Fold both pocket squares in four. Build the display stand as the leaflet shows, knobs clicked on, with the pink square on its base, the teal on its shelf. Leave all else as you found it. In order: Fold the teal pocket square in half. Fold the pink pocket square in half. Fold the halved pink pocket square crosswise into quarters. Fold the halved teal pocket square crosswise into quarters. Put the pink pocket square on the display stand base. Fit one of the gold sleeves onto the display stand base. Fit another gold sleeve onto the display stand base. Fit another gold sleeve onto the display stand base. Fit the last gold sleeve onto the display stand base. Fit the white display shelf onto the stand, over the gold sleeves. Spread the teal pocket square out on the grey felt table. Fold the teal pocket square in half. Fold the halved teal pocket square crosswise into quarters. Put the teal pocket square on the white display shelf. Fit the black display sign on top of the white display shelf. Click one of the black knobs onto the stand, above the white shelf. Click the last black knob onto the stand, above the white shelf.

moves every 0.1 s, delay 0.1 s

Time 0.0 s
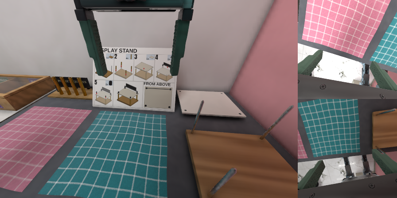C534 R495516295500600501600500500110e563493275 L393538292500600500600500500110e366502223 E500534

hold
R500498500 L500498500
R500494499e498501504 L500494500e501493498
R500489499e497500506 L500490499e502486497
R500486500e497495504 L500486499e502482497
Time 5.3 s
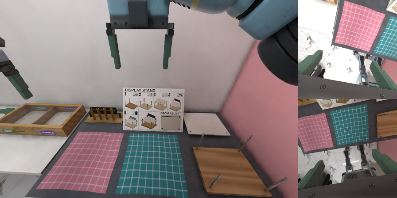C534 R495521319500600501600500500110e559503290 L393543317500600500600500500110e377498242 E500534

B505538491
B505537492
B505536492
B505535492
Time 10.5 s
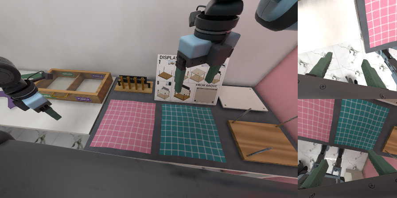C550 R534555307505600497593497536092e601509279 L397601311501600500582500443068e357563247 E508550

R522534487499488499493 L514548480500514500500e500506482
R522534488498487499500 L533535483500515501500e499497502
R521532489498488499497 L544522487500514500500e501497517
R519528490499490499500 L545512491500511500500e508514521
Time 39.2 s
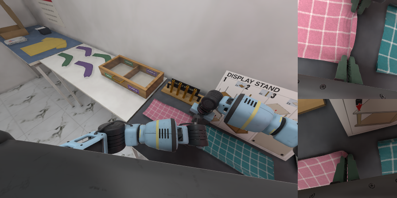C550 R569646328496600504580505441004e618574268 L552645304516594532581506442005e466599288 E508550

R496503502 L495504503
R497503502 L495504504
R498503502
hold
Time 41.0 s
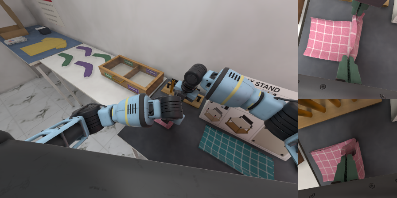C550 R542622348493599514580514441002e602566284 L525620324514590542580515441002e443590301 E508550

R465520526506501503500 L465520526505501503500
R467526525506500503500 L467525524505501503500
R468528523505500503500 L468527523505500503500
R470531522505501503500 L470531522505500502500e473502494
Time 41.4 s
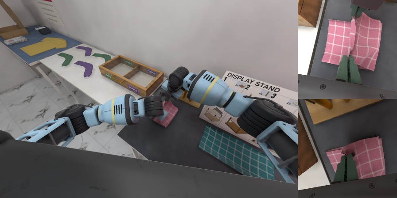C550 R527630359489597521578521442002e586571290 L510629336511587548578522442002e428591301 E508550

R473533519505501502500 L473532520504501502500
R480528515 L480526515503501501500
R487520510502500501500 L487518509502500501500
R494510505 L494509504
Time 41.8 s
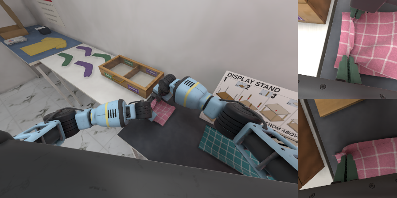C550 R516642367487596526577526442002e569576291 L499641343509584553577527443002e419592297 E508550

hold
hold
hold
hold
L500500500
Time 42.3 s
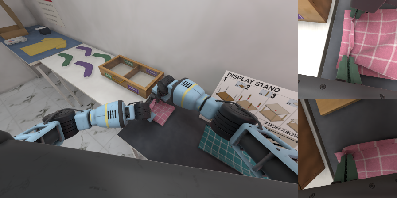C550 R515644368487595527577527443002e566577291 L498643344509584553577528443002e418593297 E508550

hold
R500502500
hold
R500501500
hold
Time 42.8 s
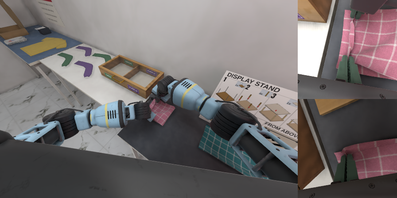C550 R515644368487595527577527443002e566577291 L498643344509584553577528443002e418593297 E508550

hold
R500500500500500500520 L500500500500500500520
hold
hold
hold
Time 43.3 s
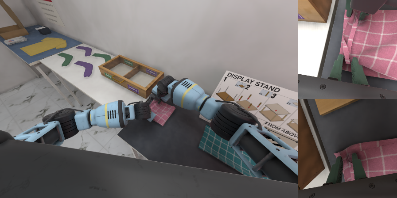C550 R515644368487595527577527443022e566577291 L498642344509584553577528443022e418593297 E508550

R499500501501500501500 L498500501501500501500
R496499504502500502500 L495498504502500502500
R492497506503500503500 L492497506502500503500
R490496507503500504500 L491497507502500503500
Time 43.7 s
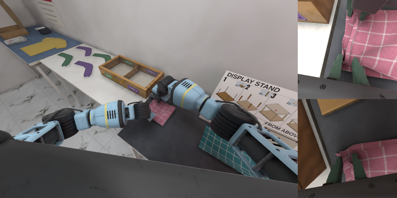C550 R514644369485594529577530443022e566577291 L497642345507583555577531444022e417593297 E508550

R491497507503500504500e497497501 L490497507503501503500
R490497507503500504500 L490497507503501504500
R493491504503500503500 L493490503502500503500
R500483500 L498480496
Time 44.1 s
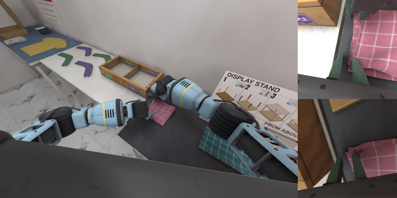C550 R510642372479592533575537445022e564576291 L493640348503582558574537444022e416591298 E508550

R509474495500499500503 L508472487500498500503
R515470490498496499500 L519470480498494498500e519496509
R521475485497491497508 L531477477496489496506e534501508
R527487481495486495500 L541491477494485495500e548509502
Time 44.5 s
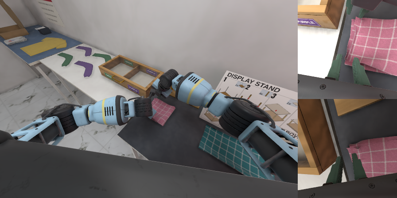C550 R514631369479592532577536448022e573573292 L498628342501582557579534449031e418589300 E508550

R531497478494483493515 L547501477493483494506e555513497
R533502477493481493500 L549504476493483493500e556512493
R532503477493482493506 L547504477494483493506e554509489
R531502478494482493500 L548502477494483493500e554505486
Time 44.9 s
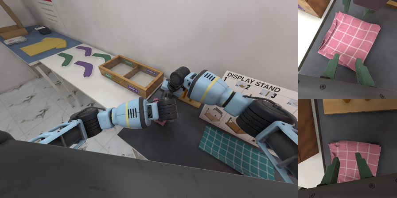C550 R528629359482597518591523467042e585571290 L518628331496588548592522468043e441593299 E508550

R532503478494482493506 L548503476494483494506
R533502478493482493500 L548503476494483494500
R529502480494484493503 L543503479494485494503
R521502485496488495500e512493497 L533502484496488495500
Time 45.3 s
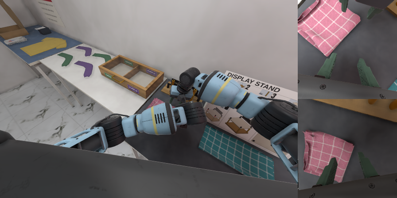C550 R542630349489599505599511491052e594569287 L539629320493592538599511491052e464595292 E508550

R512501491497492497500e507494498 L520501491498492496500
R505500497 L508500496
hold
R500500500
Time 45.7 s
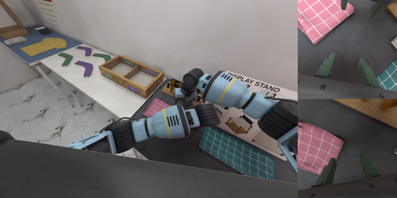C550 R547631346493600500600507501052e598567286 L547630317494594534600506501052e475594287 E508550

hold
Le499495506
Le497489513
L500500501e496484516
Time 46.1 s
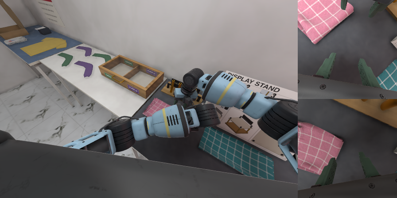C550 R547631346493600500600507501052e598567286 L547630317494594535600506501052e474593288 E508550

Le496482516
L500500500e497480516
L500500499499500500500e498485512
Le499493505
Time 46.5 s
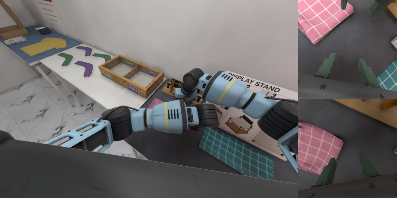C550 R547631346493600500600507501052e598567286 L547630317494593535600506501052e472585295 E508550

R500500500
hold
hold
hold
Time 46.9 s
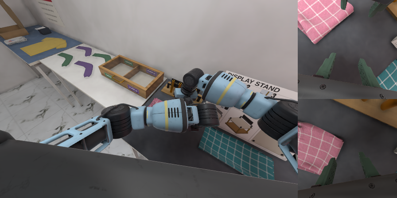C550 R547631346493600500600507501052e598567286 L547630317494594534600506501052e472583296 E508550

B500499497
B499496488
B498491476
B497486463
B496482452
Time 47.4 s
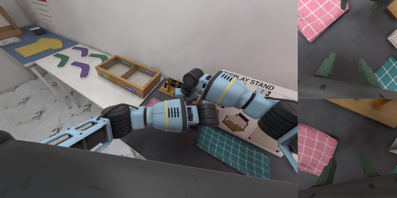C550 R547631346493600500600507501052e599567285 L547630317494594534600506500052e473583296 E508550

B495479442
L500500500 B494477434
B493475429
B492474426
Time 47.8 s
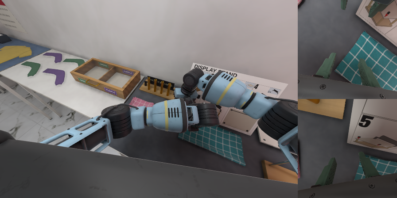C550 R547631346493600500600507501052e598567286 L547630317494594534600506500052e472583296 E508550

B493474426
B493474427
B493475429
B494477435
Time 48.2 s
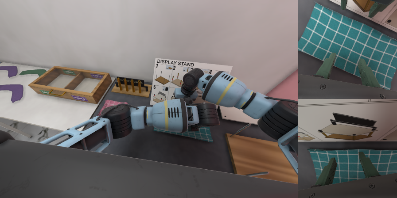C550 R547631346493600500600507501052e598567286 L547630317494594534600506501052e472583296 E508550

B495479443
B496483453
B497487463
B498492475
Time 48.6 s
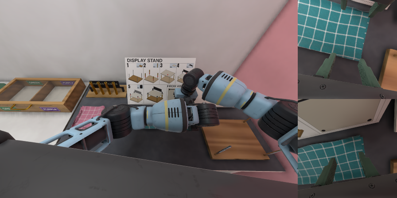C550 R546631346493600500600507501052e597567286 L546630317494594534600506501052e472583296 E508550

B499496488
hold
hold
hold
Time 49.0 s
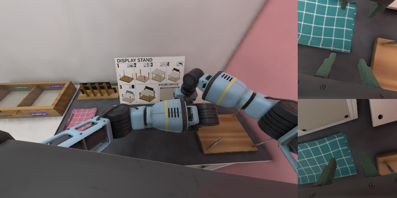C550 R546631346493600500600507501052e598567286 L547630317494594534600506501052e472583296 E508550

hold
R500500500500500500484 L500500500500500500484
R497511507 L498510506
R492525516 L495524514
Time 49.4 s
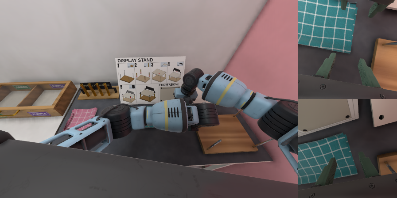C550 R546631346493600500600507501045e598567286 L547630317494594534600506501050e472584296 E508550

R491533517 L495531515
R494531513 L496529512
R497524507 L498522507
R499517501 L499516503
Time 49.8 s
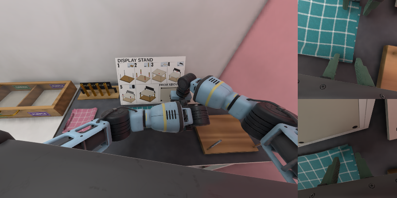C550 R544643352493600500600507501036e588573288 L545641323494594534600506501036e471587294 E508550

R500510500 L501509501
R500508500 L500507501
hold
hold
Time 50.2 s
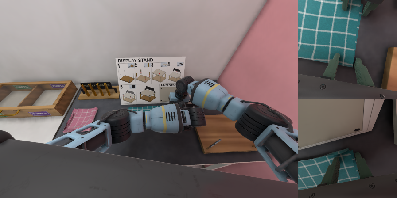C550 R544646354494600501600506501036e586574289 L545645325495594535600506500036e471588295 E508550

R500507500499500501494 L500507501499500501494
R499506500 L498506500
R496504500500500502490 L497504500500500501489
R494503500 L494504500
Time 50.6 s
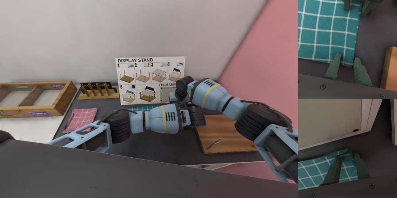C550 R544646353495600500600505500030e585574289 L545645324495594535600505500030e471588294 E508550

R490502499500499503490 L492504500499500501490
R489501499500499503490 L491503500499500501490
R492501499499500502494 L494503500499500501495
R494501500 L495504500
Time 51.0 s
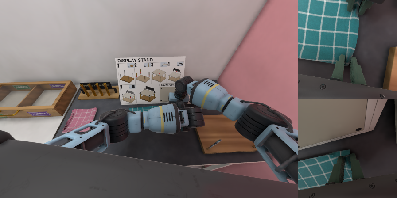C550 R542646353494600501600506501016e585574289 L543645324495594535600505500014e469589295 E508550

R497502500500500500497 L495504500500499501497
R496503500 L494503500
R496503500500500500495 L495504500
R496503499 L495504500
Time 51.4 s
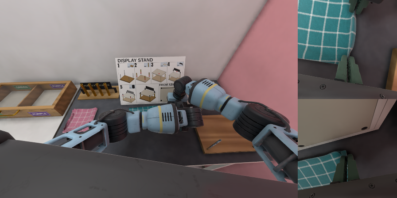C550 R540646353494600501600506501004e583575289 L542645324494593535600506501005e468589295 E508550

R496503499 L495504500
hold
R498504500
L497505500499500501495
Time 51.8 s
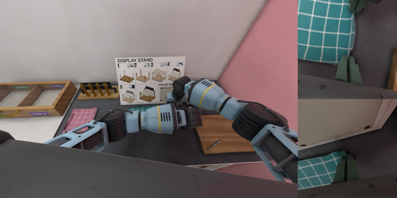C550 R539646353494600501600506501002e583575289 L541645324495593535600506501004e467590295 E508550

hold
hold
hold
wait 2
R492495500500500501500 L490497500
